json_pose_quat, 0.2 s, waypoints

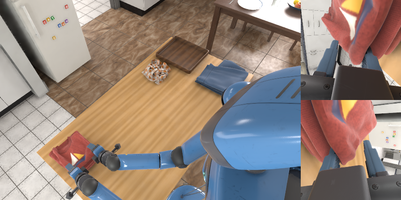R 671 8 98, 83 -16 -53, 52 -10 85, 46. L 700 151 100, 83 -16 -53, -52 10 -85, 46. Base. Camera 132 280 1213, 30 -51 -80, -88 -48 -2
{"right": {"position": [0.671, 0.008, 0.098], "rotation": [0.374, 0.675, 0.557, 0.309], "gripper": 0.046}, "left": {"position": [0.700, 0.151, 0.100], "rotation": [0.310, -0.559, 0.672, -0.374], "gripper": 0.046}, "base": [0.000, 0.000, 0.000]}

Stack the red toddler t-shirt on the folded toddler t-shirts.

{"right": {"position": [0.658, 0.012, 0.098], "rotation": [0.374, 0.671, 0.559, 0.312]}, "left": {"position": [0.686, 0.155, 0.100], "rotation": [0.309, -0.559, 0.673, -0.372], "gripper": 0.047}}
